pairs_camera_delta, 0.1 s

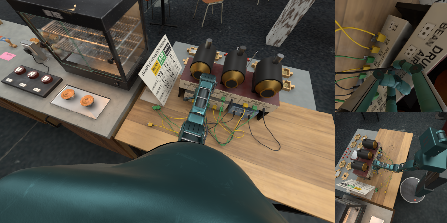R 212 -107 872, 22 -15 96, 26 -94 -20, 21, tips 0 29 106, 11 6 153, -12 7 153. Base. Head 19 60. Camera 852, 0 -50 -87

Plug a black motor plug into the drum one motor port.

position x=+4 y=-9 z=+4 rotation rx=+0.8 ry=+0.3 rz=-0.1 grip=-15 thumb thumb_x=+0 thumb_y=+0 thumb_z=+0 index index_x=-15 index_y=-9 index_z=-8 middle middle_x=+15 middle_y=-9 middle_z=-9 | base forward=+0 left=+0 turn_left=+0.0
